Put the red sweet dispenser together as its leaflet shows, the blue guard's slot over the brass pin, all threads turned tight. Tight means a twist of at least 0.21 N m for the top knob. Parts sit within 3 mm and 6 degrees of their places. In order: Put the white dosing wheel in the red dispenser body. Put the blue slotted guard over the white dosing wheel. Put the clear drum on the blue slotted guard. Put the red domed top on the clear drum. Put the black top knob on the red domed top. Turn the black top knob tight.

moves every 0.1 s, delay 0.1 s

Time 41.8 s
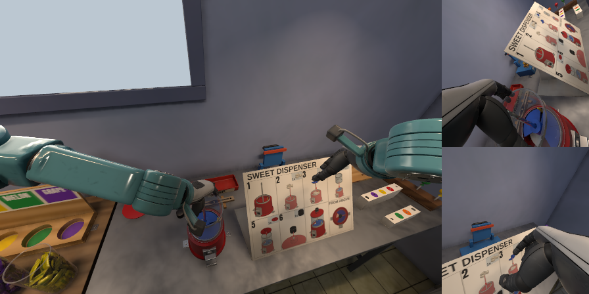C535 R573573322471591529572500570029t516517624i515578626m507544574e634537258 L493605315501600502453502412096t516518620i521391623m504395625e410538294

L500504500
hold
Lt498486503i499528506m501512501
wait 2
L500502499t497493502i499514504m501506501
Lt500499500i499500500m500499500
Lt500501500i500499500
Lt501501499i500499499m500499499
Lt500502499m500498499
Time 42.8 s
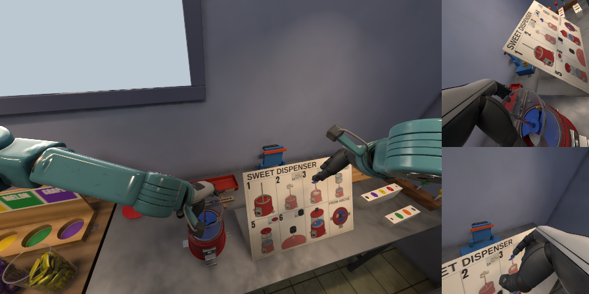C535 R573573322471591529572500570029t516517624i515578626m507544574e634537258 L494606315501600502453502412096t516521619i521387621m504393625e410538294

Lt498502499i500500499m500497499
Lt502508494i500491493m500488492
Lt502512491i500486489m500489492
Lt499508493i500489492m500488491
Lt498502498i500495497m500492495
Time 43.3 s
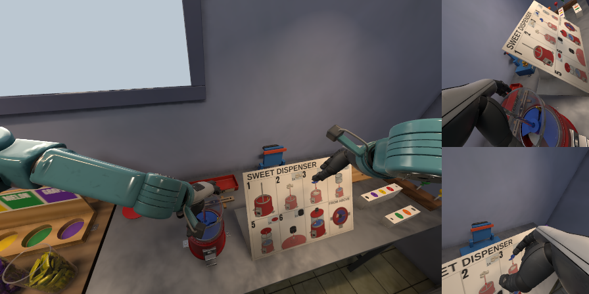C535 R573573322471591529572500570029t516517624i515578626m507544574e634537258 L493606315501600502453502412096t517533611i522376612m504381617e410538294

hold
Li500501501
L500497500
L500491500
L500483500
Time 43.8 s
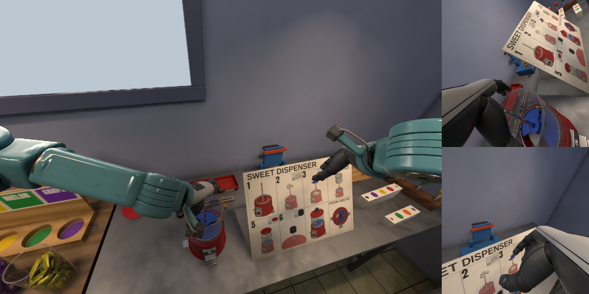C535 R573573322471591529572500570029t516517624i515578626m507544574e634537258 L493605315501600502453502412096t515531612i522376612m504376614e410537294

L500477500e498483497
L500478500e499482497
L500482501
L500488501
hold
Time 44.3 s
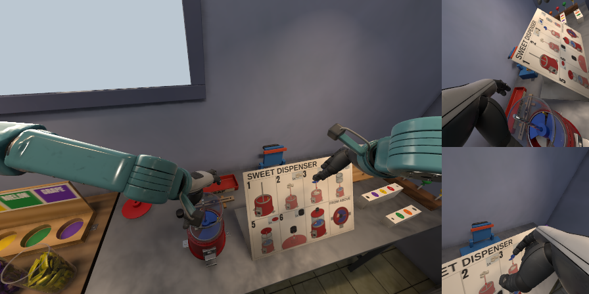C535 R573572322471591529572500570029t516517624i515578626m507544574e634537258 L493595315501600502453502412096t515531612i522376612m504376614e409531292

hold
hold
L493497503t500494504i500507505m500506505
L484494506t500490506i500513508m500512508
L472491510t500489507i500513509m500513509
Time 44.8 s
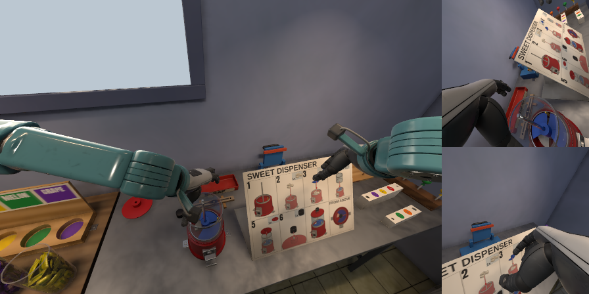C535 R573572322471591529572500570029t516517624i515578626m507544574e634537258 L491593316501600502453502412096t515528614i521380615m504379617e408530291

L462491514i500512507m500513507
L453495517t500495503i500512506m500513504e462501469
L449502518499500500500t500497502i500514504m500513502e463504467
L447507518t500495503i500511502m500511501
L447511518t500491504i500509500m500512500
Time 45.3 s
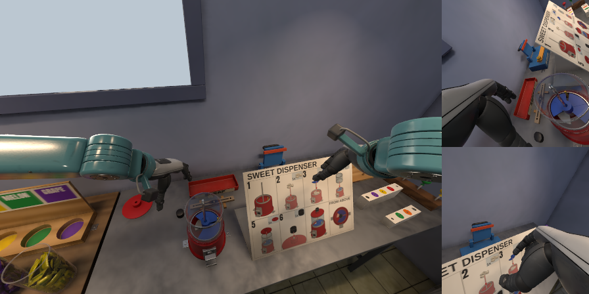C535 R573572322471591529572500570029t516517624i515578626m507544574e634537258 L467592324501600501453502412096t515517621i521403626m504402625e388531275

L448517517t500486503i500509499m500512500
L450521516t500487502i500509500m500505500
L453527515t500491501i500504500m500504500e486511479
L455532514t500490500i500502500
L458537512500500501500t500497501i500502500
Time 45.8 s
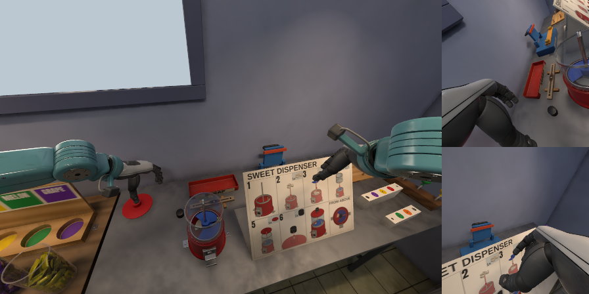C535 R573572322471591529572500570029t516517624i515578626m507544574e634537258 L442604333501600501453501412072t515499625i521413626m504412625e378539262

L461540510t500490501i500508500m500504500
L463541510t500498500i500501500m500501500
L464542510500499501500t500500499i500498500
L467539509t500502499
L472534507t500499499m500499500
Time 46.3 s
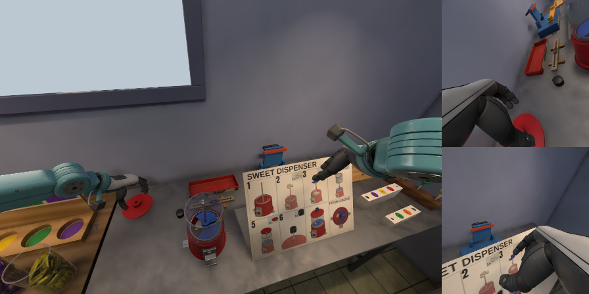C535 R573572322471591529572500570029t516517624i515578626m507544574e634537258 L422625338500600500453500411066t515495625i521414626m504414625e378546261

L479525505500500500500t500494500i500505500m500502500
L486516504t500499500i499500500m500499500
L493507502t500499500i500499500m500499500
L498502501t500501500m500499500
Le501497503
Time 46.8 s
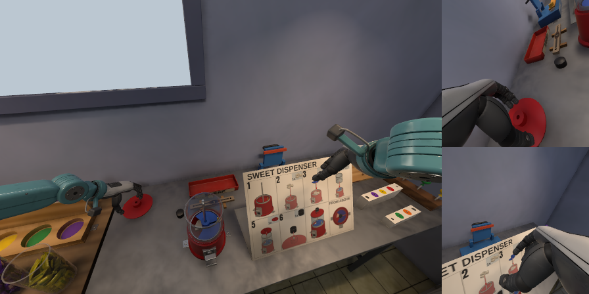C535 R573572322471591529572500570029t516517624i515578626m507544574e634537258 L416633340500600500453500412063t515492624i521414626m504414625e378549262

L500500500
hold
hold
L499504509t500495500i500504500m500505500
L498509517
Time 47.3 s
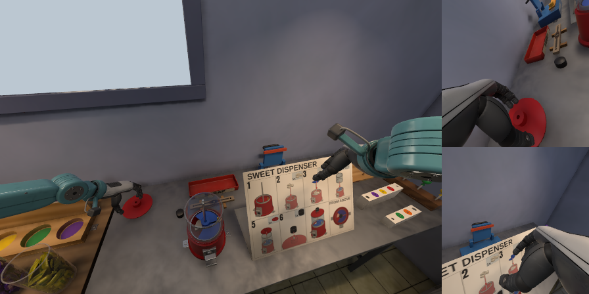C535 R573572322471591529572500570029t516517624i515578626m507544574e634537258 L416633341500600500454500411062t515492625i521415626m504415625e379548264

L498515519i500504500m500505500
L498518516t500496500i500505500m500505500
L499518510t500496500i500505500m500505500
L500515505t500496500i500505500m500505500
L499509501t500496500i500505500m500505500
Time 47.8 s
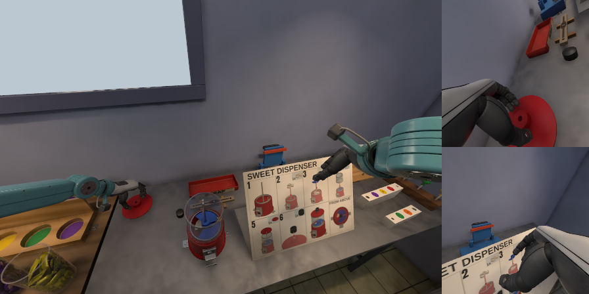C535 R573572322471591529572500570029t516517624i515578626m507544574e634537258 L415641347500600500453500412047t515485625i521422626m504423625e384553270

Lt500496500i500506500m500505500
Lt500496500i500506500m500505500
L500500500t500496500i500506500m500505500
Lt500496500i500506500m500505500
Lt500495500i500506500m500505500
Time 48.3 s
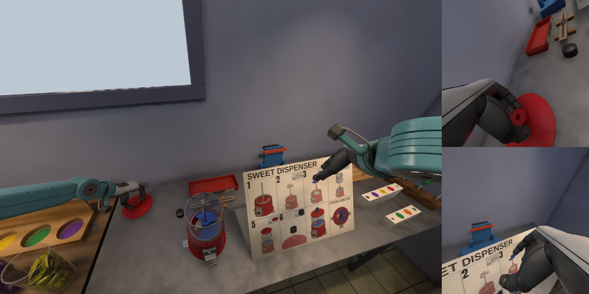C535 R573572322471591529572500570029t516517624i515578626m507544574e634537258 L415642347500600500453500411033t515479625i521432626m504431625e384554270

Lt500495500i500506500m500505500
Lt499500500i500502500m500505500
Lm500506500
Lt500492498i500506498m500502499
Lt502480496i499512497m500503498
L500495500t502477494i499513496m500504497
L500487500i499513496
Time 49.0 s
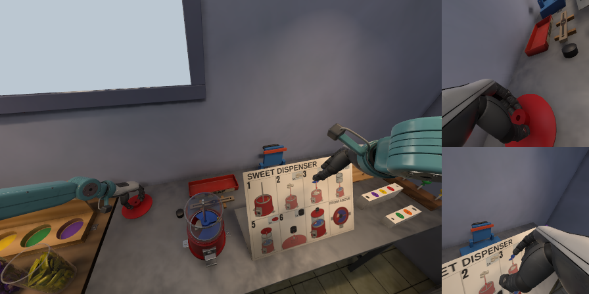C535 R573572322471591529572500570029t516517624i515578626m507544574e634537258 L415642347500600500453500411027t515478624i521436626m504436625e384554270

L505475497500501500500t502479494i499515495m501506497
L513464493500503500500m501507498e493478492
L521456488500504500500t502477493i499517494m501508497
L527453484499506500500t502474492i499519493
L530453482499507500500t503473491m500509496
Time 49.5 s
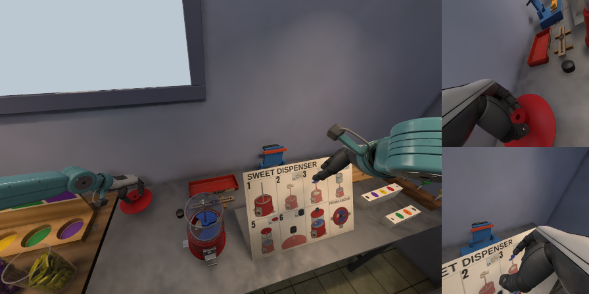C535 R573572322471591529572500570029t516517624i515578626m507544574e634537258 L420628345500600501451501413026t515476624i521435626m504436625e381546267

L532452482500507500500i500519493
L533453482500506500500m500508497
L535454481499506500500
L537457481499506500500e502483501
L540461480499506500500e504482505
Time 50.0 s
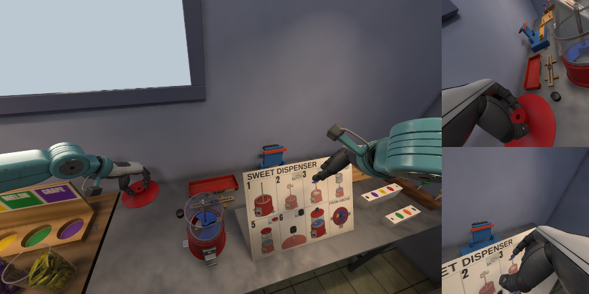C535 R573573322471591529572500570029t516517624i515578626m507544574e634537258 L438602334500600500440500420025t515476624i522435626m504436625e378537262

L543464480500505499500e508482509
L546468479500504499500e511483513
L548471480499503500500e515480518
L550475480499502500500e520479522
L552478480500502500500e526476525
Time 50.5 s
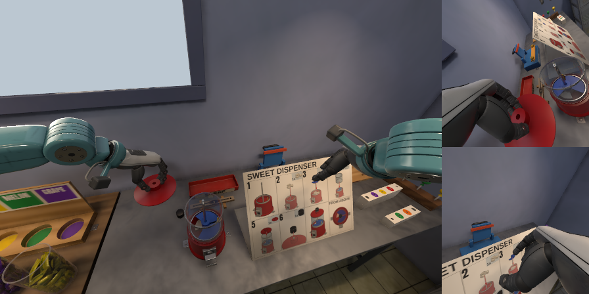C535 R573572322471591529572500570029t516517624i515578626m507544574e634537258 L459586325500600500435500424025t515476624i522435626m504436625e383529267

L553483480
L553490483500502499500
L550500488
L540507492
L528508496500501500500
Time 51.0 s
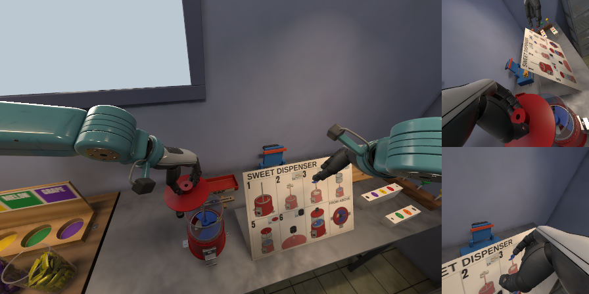C535 R573572322471591529572500570029t516517624i515578626m507544574e634537258 L488580315500600500433500426025t515476624i522435626m504436625e402519283

L516505498e515498510
L507502499e506496503
hold
hold
hold
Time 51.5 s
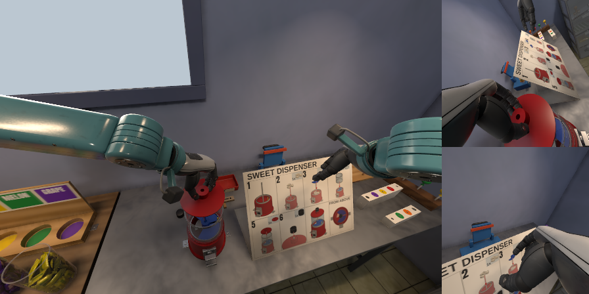C535 R573572322471591529572500570029t516517624i515578626m507544574e634537258 L494582314500600500432500427025t515476624i522435626m504436625e406518286

L499503500
L499506500
L499508500
L500508500
L500509500
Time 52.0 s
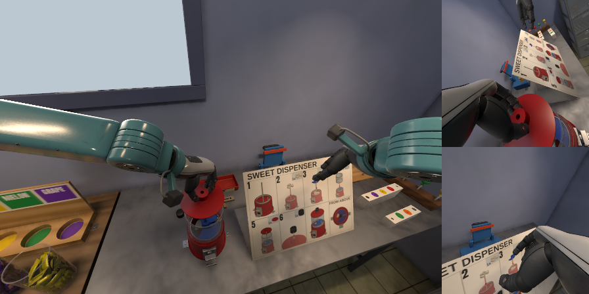C535 R573572322471591529572500570029t516517624i515578626m507544574e634537258 L493585315500600500432500427025t515476624i522435626m504436625e406520287

L500511500
L500516499
L500519499
L500517500
L500514500
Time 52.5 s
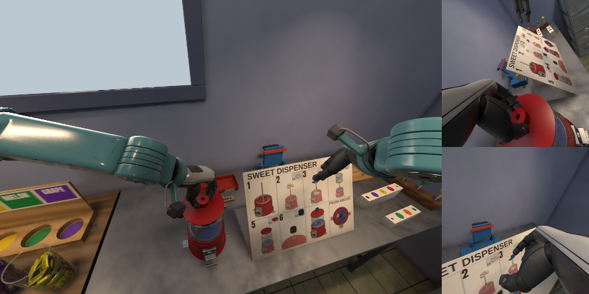C535 R573572322471591529572500570029t516517624i515578626m507544574e634537258 L493592314500600500432500427025t515476624i522435626m504436625e406524288

L500511500
L500508500
L500504500
hold
L500501500
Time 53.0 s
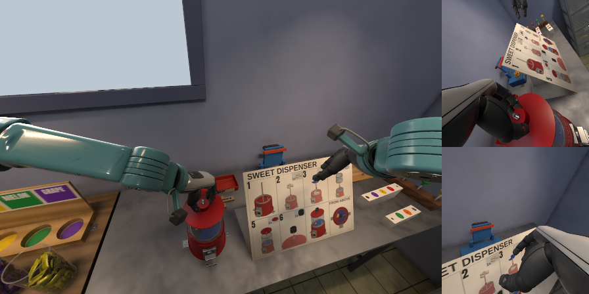C535 R573572322471591529572500570029t516517624i515578626m507544574e634537258 L493596315500600500432500427025t515476624i522436626m504436625e406527290

Lt504473492i498519493
hold
Lt502486497i499510497m500504499
Lt499500500i501500500m500501500
Lt500501500i501499500m500499500
Lt500501500i500498500m500498500
Lt500501500i500498500m500498500
Lt500502500i500498500m500497500
Lt500507500i500490500m500491500
Lt500511500i500486500m500486500
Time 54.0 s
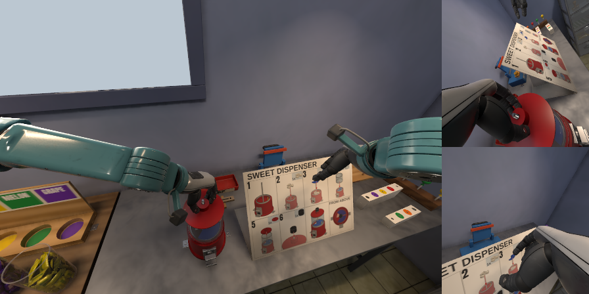C535 R573572322471591529572500570029t516517624i515578626m507544574e634537258 L493596315500600500432500427033t515480625i522432626m504432625e407527290

Lt500510500i499487500m500486500
Lt500505500
hold
hold
hold
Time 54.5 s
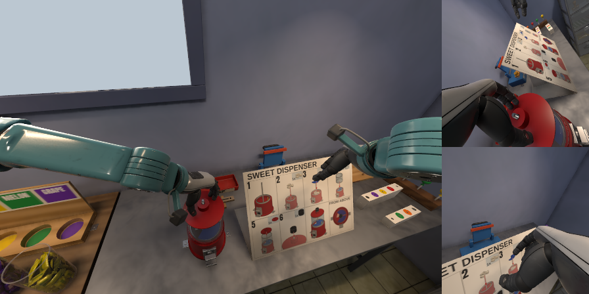C535 R573572322471591529572500570029t516517624i515578626m507544574e634537258 L493596315500600500432500427058t515490625i521417626m504417625e407527290

hold
L500495500
L500487500
L497479503500503500500e496483492
L492475508500509500500e491484488
L487477514500514500500e485490486
L484484518499518500500
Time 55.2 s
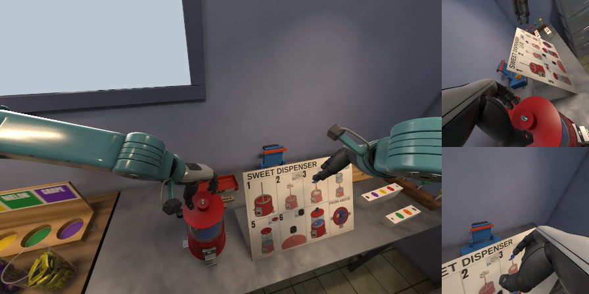C535 R573572322471591529572500570029t516517624i515578626m507544574e634537258 L491588317500600500426500432058t515490625i521417626m504417625e403521285

L482490520499520500500
L481492521500521500500
L480497520501521499500
L478504519500521500500
L474513519500521500500
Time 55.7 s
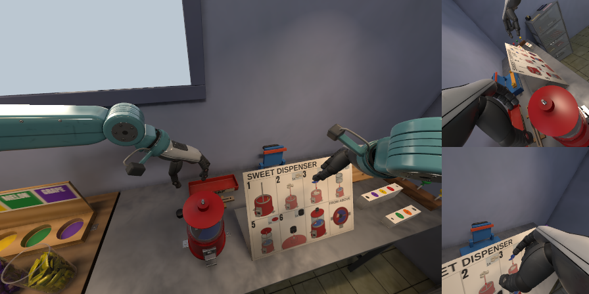C535 R573572322471591529572500570029t516517624i515578626m507544574e634537258 L482584327500600500407500462058t515490625i521417626m504417625e397529283

L472521519500521500500
L471530517501521500500
L473538514501521501500
L476545510500521501500e507526507
L479550505500521500500e510526509
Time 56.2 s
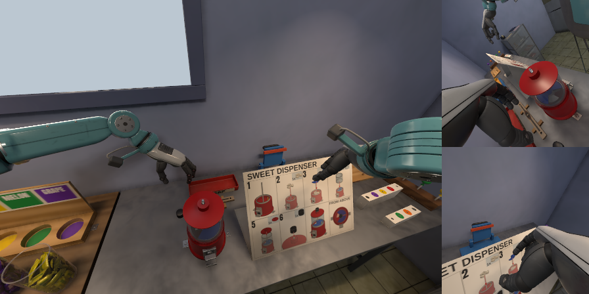C535 R573572322471591529572500570029t516517624i515578626m507544574e634537258 L468598335500600500400500499058t515490625i521417626m504417625e398543286

L482554502501521500500e512528509
L483557501501521500500e515530509
L484555500501520501500
L486551499500518501500
L489541500500514501500
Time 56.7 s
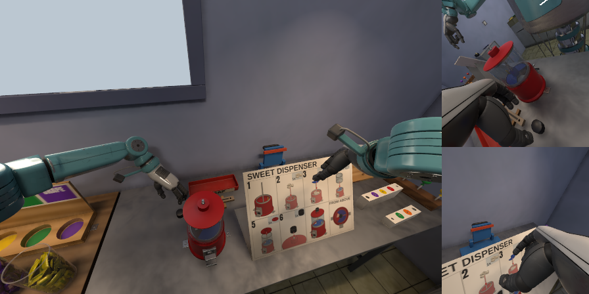C535 R573572322471591529572500570029t516517624i515578626m507544574e634537258 L459623336501600500405501531058t515490625i521417626m504417625e403555289

L492529500501510500500
L495516500501506500500
L498507500
hold
hold
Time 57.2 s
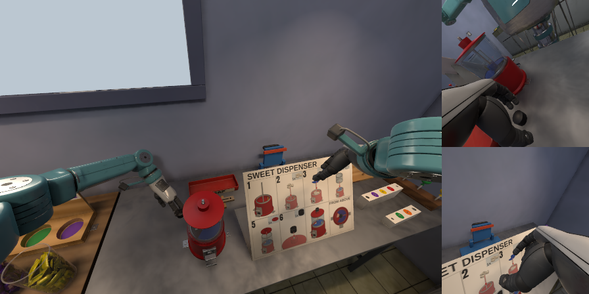C535 R573572322471591529572500570029t516517624i515578626m507544574e634537258 L455636336500600500411500546058t515490625i521417626m504417625e410563291

hold
L508504501t500493500i500504500m500505500
L516509502
L519515502i500504500m500505500
L516517502t500496500i500506500m500505500e517507506
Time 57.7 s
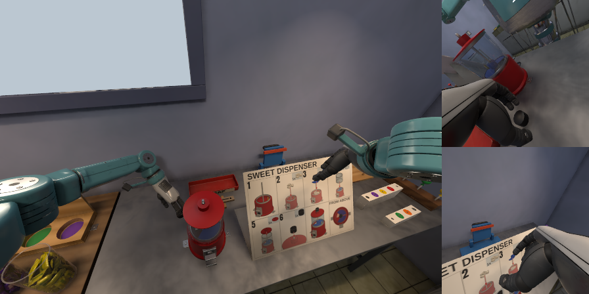C535 R573572322471591529572500570029t516517624i515578626m507544574e634537258 L460639337500600500411500546048t515484625i521420626m504421625e414566292

L510517501t500496500i500506500m500505500
L504515500t500496500i500507500m500505500
Lt500496500i500507500m500505500
L500503500t500496500i500507500m500505500
Lt500495500i500507500m500505500
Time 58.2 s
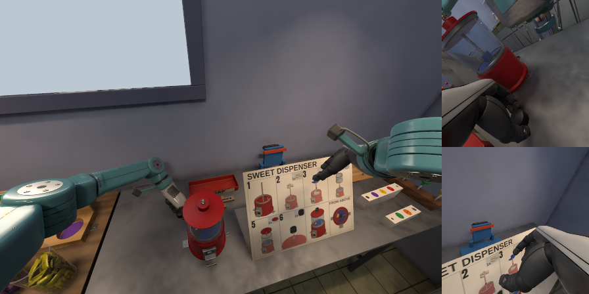C535 R573572322471591529572500570029t516517624i515578626m507544574e634537258 L463646337500600500411500546034t515479625i521430626m504428625e418568293

Lt500495500i500507500m500505500
Lt500495500i500508500m500505500
Lt500500499i500502499m500505500
Lm500506500
Lt501491498i500508498m500501499
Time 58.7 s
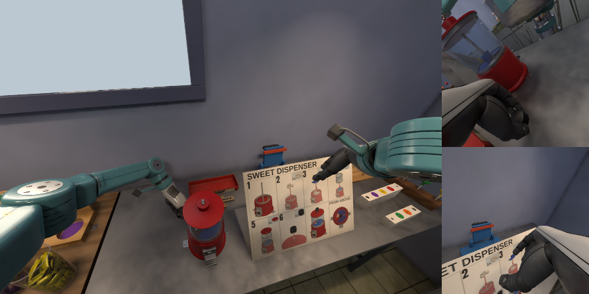C535 R573572322471591529572500570029t516517624i515578626m507544574e634537258 L463646337500600500411500546027t515478625i521436626m504435626e418568293

Lt502481496i499514497m501502498
Lt502477495i499515496m501503498
Lt502479495m500505498
L500496500i499515495
L500488501t503479495m500506498
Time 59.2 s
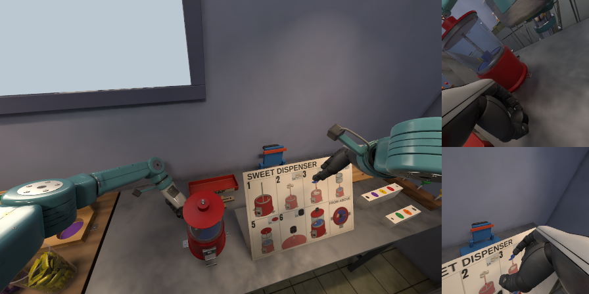C535 R573572322471591529572500570029t516517624i515578626m507544574e634537258 L463646337500600500411500546024t514475624i521437626m504435625e418568293

L501478501500497500500i499516495
L502470499500492500500t503478494i499516494
L502469498500487500500
L502471498500483500500i499517494e475480491
L503473498500481500500t503477493e476480490
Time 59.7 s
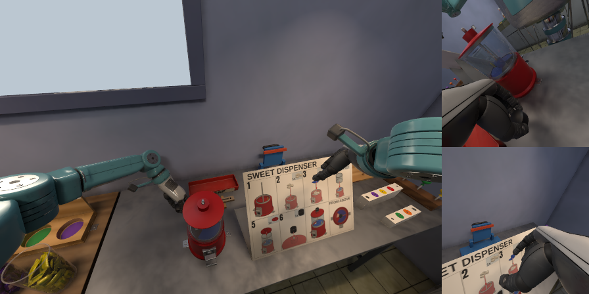C535 R573572322471591529572500570029t516517624i515578626m507544574e634537258 L464633337500600500406500534023t514475625i521438626m504435625e408560291

L503474498500480499500t504475492i499518493m501507497e478481490
L503474498500480499500t504474492
L502474498499480500500i498519493m500508497
L503474498499480500500
L503474498500480499500
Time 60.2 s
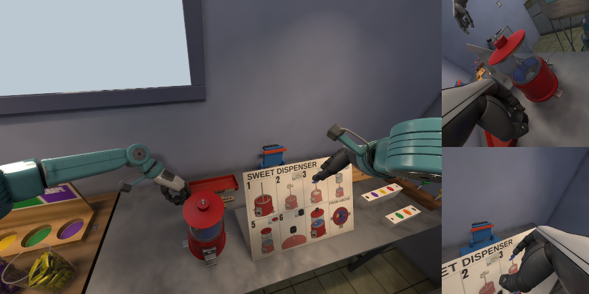C535 R573573322471591529572500570029t516517624i515578626m507544574e634537258 L465620336499600500400499499023t514475625i523438626m504435625e398550285

L503474498500480499500
L503474498500480500500e490476492
L503474498499481500500e493474493
L503474498499481500500
L503474498500480500500
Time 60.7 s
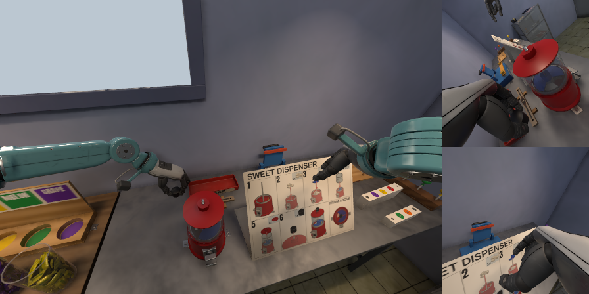C535 R573572322471591529572500570029t516517624i515578626m507544574e634537258 L467606335500600500407500464023t514475625i522438626m503436625e393538281

L503474498500480500500
L503474498500480500500
L504474497500480500500
L508474494500480500500
L514475490499480500500
